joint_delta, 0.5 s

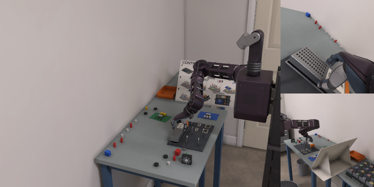R joints 90 21 -121 122 36 -78 117, 430 -5 49, 0 -1 -100, 100 1 0, 45, tips 13 9 105, 20 67 105, 5 67 105, -9 35 47, -18 35 43. Torso joints 653. Base. Camera -75 1490 992, 41 -82 -41, -90 -42 -5

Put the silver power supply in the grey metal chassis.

R509496488494515516505485t504544484i498476494m499477492r500500500l500500500 B500500500
